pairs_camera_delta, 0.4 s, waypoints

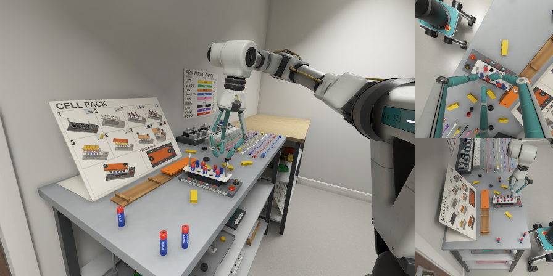R 49 49 600, -13 93 34, -87 -28 42, 29, tips 0 -21 199, 18 10 199, -18 10 200. Base. Camera 325, 5 -96 -27

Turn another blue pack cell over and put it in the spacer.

position x=-54 y=+41 z=-163 rotation rx=+9.0 ry=+0.7 rz=+17.2 grip=+1 thumb thumb_x=+0 thumb_y=+0 thumb_z=+0 index index_x=+0 index_y=+0 index_z=+0 middle middle_x=+0 middle_y=+0 middle_z=+0 | base forward=+0 left=+0 turn_left=+0.0
